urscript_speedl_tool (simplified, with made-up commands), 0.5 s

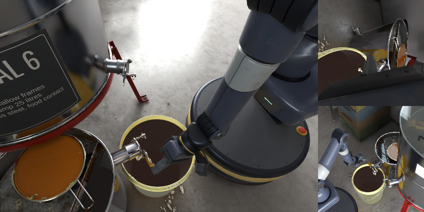R 16 582 164, -65 68 -35, -60 -73 -33, 0. Camera 1037, 3 82 57, 100 -4 0

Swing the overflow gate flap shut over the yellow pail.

speedl(in_tool([-0.160, 0.062, -0.031, 0.00, 0.00, 0.00]), a=5)
rq_move(255)
